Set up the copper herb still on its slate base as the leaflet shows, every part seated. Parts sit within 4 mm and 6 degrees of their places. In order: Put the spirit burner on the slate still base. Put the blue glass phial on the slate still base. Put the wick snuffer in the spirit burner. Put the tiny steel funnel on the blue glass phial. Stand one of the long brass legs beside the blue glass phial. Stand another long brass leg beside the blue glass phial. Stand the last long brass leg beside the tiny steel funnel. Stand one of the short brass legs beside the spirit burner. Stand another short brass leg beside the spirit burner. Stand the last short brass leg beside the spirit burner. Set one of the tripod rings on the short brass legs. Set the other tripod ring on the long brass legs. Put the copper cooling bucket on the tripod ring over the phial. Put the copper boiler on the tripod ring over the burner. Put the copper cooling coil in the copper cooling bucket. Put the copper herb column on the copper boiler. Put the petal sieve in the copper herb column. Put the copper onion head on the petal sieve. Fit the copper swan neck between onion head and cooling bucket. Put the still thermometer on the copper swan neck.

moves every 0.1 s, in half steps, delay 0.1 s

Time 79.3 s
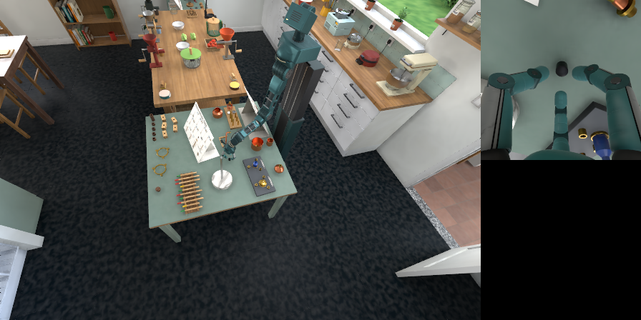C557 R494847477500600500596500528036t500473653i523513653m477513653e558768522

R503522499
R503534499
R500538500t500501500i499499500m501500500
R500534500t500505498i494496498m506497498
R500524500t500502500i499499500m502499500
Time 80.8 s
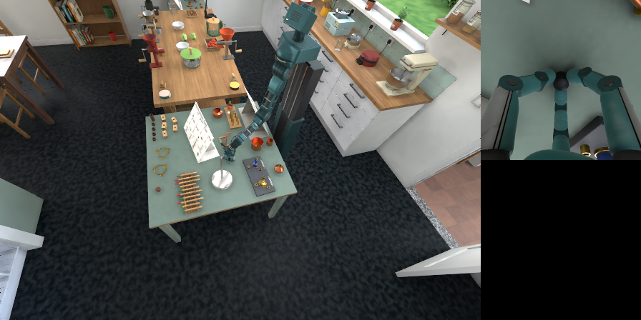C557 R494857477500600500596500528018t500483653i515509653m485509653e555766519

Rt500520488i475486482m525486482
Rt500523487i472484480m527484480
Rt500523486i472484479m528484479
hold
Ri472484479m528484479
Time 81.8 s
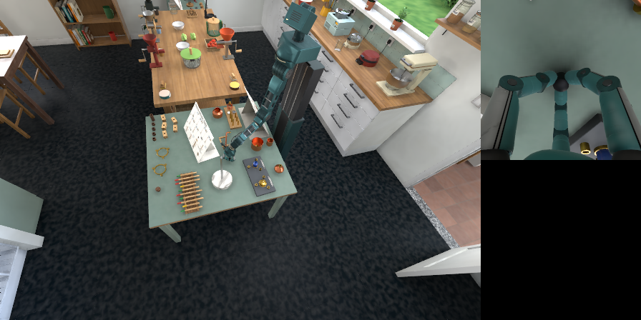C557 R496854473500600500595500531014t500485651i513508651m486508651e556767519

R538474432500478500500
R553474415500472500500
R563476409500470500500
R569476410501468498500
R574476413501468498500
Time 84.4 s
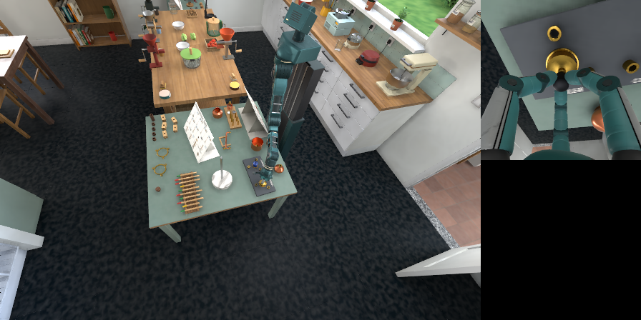C557 R561840420499600499540501591014t500485651i513508651m486508651e571762500

R500510500
R501510498
R500512500
R500510500
R500510500
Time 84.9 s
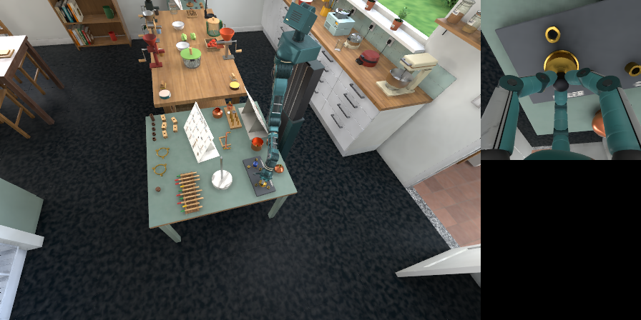C557 R561843420498600500540501591014t500485651i513508651m486508651e571762498

R500510500
R500510500
R500506500
hold
hold
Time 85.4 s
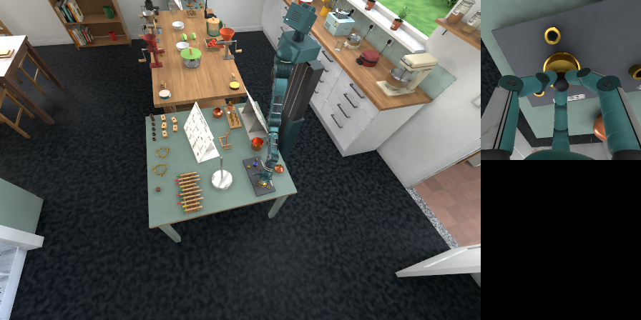C557 R561845420498600499540501591017t500484652i515508652m485509651e571761497

Rt500512494i484491491m515491491
Rt500501500i499500500m501500500
Rt500499500i501500500m499500500
Rt500499500i501501500m499501500
Rt500498499i501501499m499501499
Rt500498499i502501499m498501499
Rt500496500i503502500m497502500
R500500500t500497500
Rt500497501i503502501
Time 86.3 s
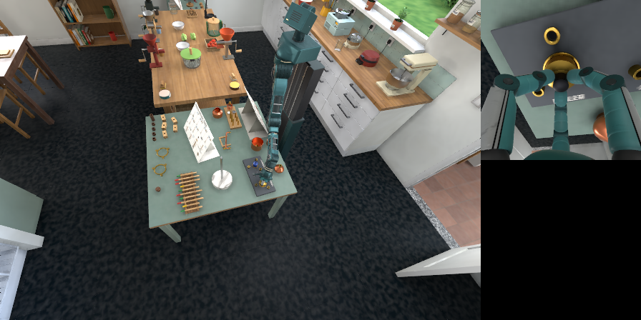C557 R561845420498600500540501591023t500480651i517510651m482510651e571761498

Rt500497501m498501501
Ri503501501m498501501
Rm498501501
R500494500
R500486500t500499500
R497466501500504500500t500494500i505503500m494503500
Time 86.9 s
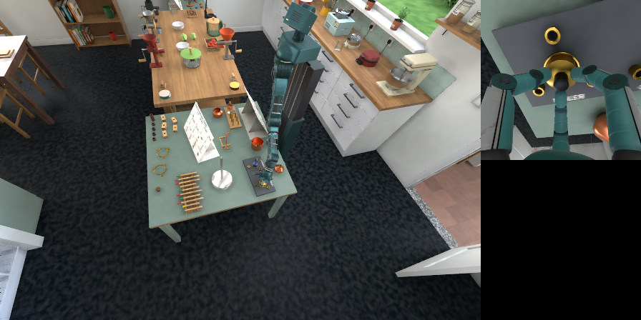C557 R561843420498600500541501591031t500476652i521512652m479512652e571762498

R496442500500508500500t500492500i506504500m494504500
R490418501500516500500t500494500
R482404504500522500500
R472396505500526500500
R461396508501528498500
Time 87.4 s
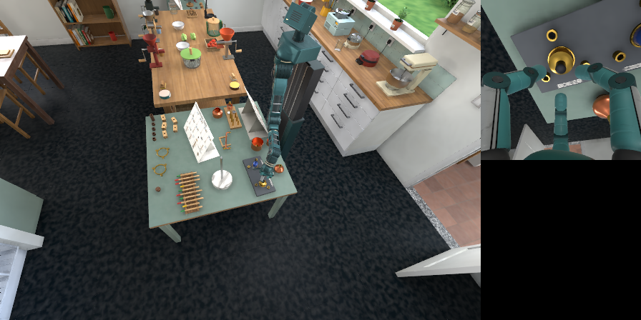C557 R558823421498600499553502585045t500469652i526515652m474515652e571763502

R447402512503530499500
R435408514502530501500
R425418519502530501500
R417426524500530500500
R412436530503528499500
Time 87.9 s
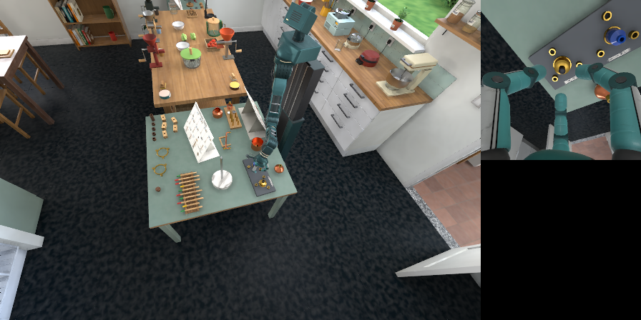C557 R541801425498600499573502568045t500469652i527515652m474515652e566762500

R409444536503528499500
R407450542502530501500
R406458548500530500500
R405466554500528500500
R406470560502528501500
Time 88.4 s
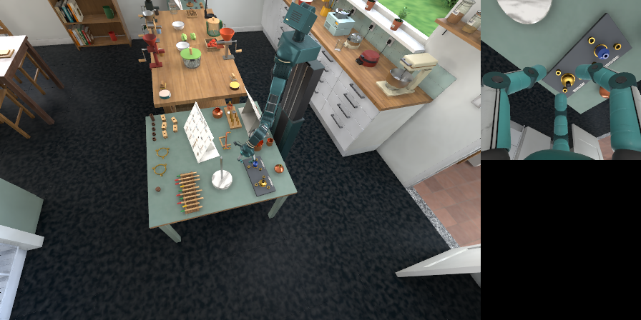C557 R518789437499600500588501547045t500469652i527515652m473515652e557761499

R409474563502528501500
R413478568502530501500
R416484575502530501500
R421488579502528501500
R423490583500528500500
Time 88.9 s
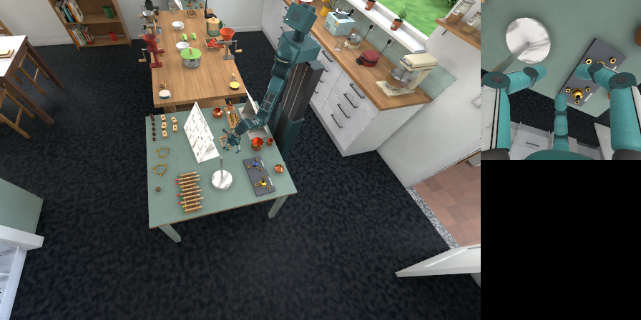C557 R496784455499600501597500523045t500469652i527515652m473515652e548760503

R427492588500528500500
R430494591502530501500
R435496594502530501500
R440498595499528502500
R447500598499528502500
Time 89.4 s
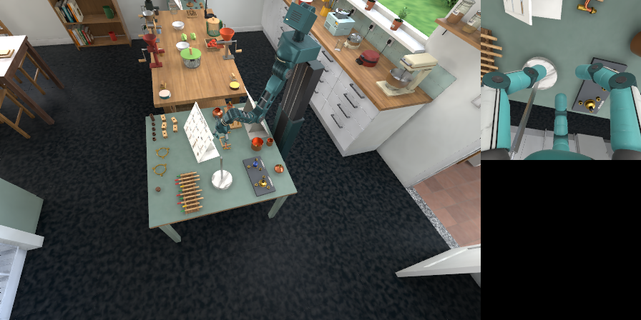C557 R478782478500600500600500498045t500469652i527515652m473515652e541760511

R451500603502528501500
R456500606502530501500
R464500608502530501500
R470500610500528500500
R476498611500528500500
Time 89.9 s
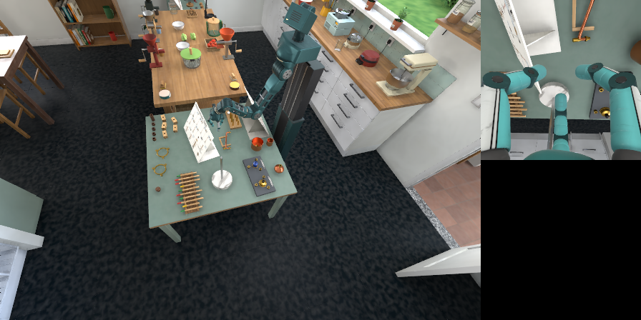C557 R468782505500600500596500472045t500469652i527515652m473515652e537761520

R481498611502528501500
R489500613502530501500
R496502613503530499500
R503504612501528498500
R508504612500528500500
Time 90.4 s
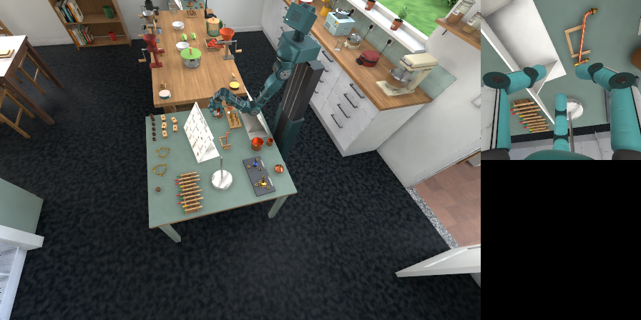C557 R466783537500600500585500447045t500469652i527515652m473515652e536761531

R514506614500528500500
R518508614502530501500
R523512610502530501500
R529516608502528501500
R535520605503528499500
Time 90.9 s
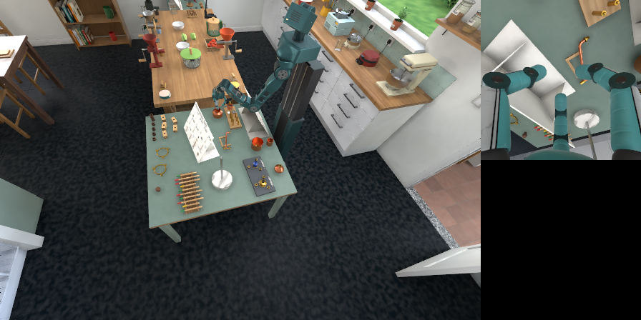C557 R472786565500600500568500427045t500469652i527515652m473515652e538762540

R540526603501528498500
R543530598500530500500
R550536595500530500500
R553544590502528501500
R554552583503528499500
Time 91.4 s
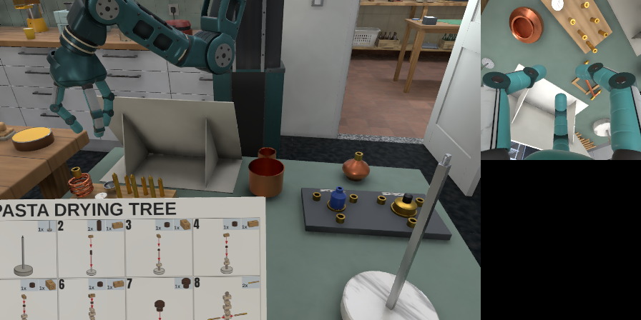C531 R419572403500600499600500507045t500469652i527515652m473515652e483542441

R454560580502528502500
R461570577500530500500
R467580571500530502500
R472588564500528502500
R479596552502528502500
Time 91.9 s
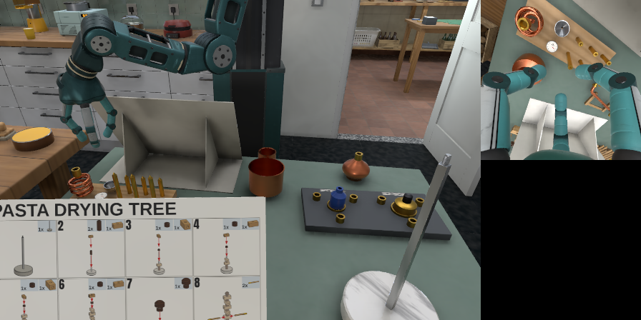C531 R409592421500600499598500482045t500469652i527515652m473515652e484544449

R486602541502528500500
R491604527500528502500
R495598516500524502500
R497580510500518502500
R498552504500510502500
